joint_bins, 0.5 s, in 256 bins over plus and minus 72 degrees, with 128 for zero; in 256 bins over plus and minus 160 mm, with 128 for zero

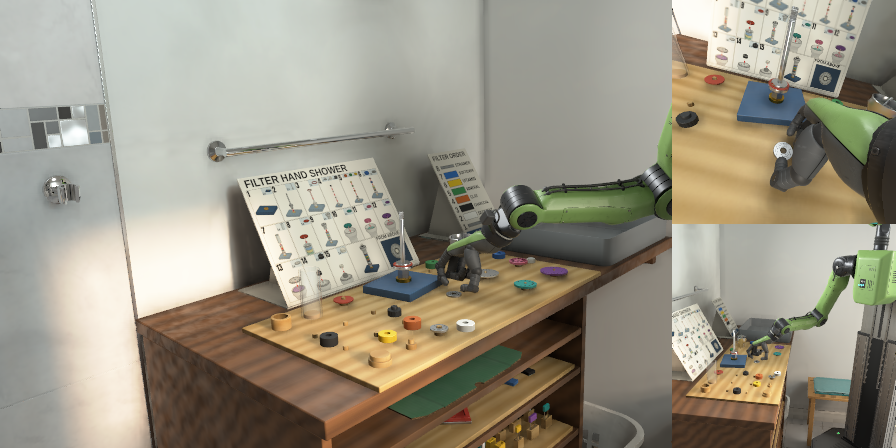R joints -8 28 102 -60 76, 467 -361 21, 29 18 -94, 55 -83 1, 24, tips 16 20 106, 16 74 107, 6 43 74, -10 40 66. Torso joints 771. Base. Camera 646 826 427, 5 -98 -21, -100 -4 -6

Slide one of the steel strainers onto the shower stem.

129 126 122 134 125 65 128 126 128 128 129 129 128 128 129 128 128 128 128 128 128 128
